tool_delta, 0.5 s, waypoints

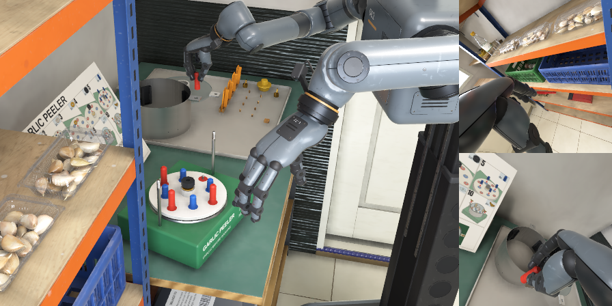R -66 746 1554, -3 100 4, -84 -5 54, 4, tips 16 36 123, 24 57 125, 6 56 124, -13 42 57. L 87 573 783, 0 100 0, 81 -1 59, 96, tips 17 13 122, 29 -106 123, 6 -107 125, -18 -107 121. Base. Camera 958, 2 54 84, 100 -3 0

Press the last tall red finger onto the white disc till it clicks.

R665395473497504432496t505532484i498480491m500484492r500499500 L500500500500500500500 B500500500
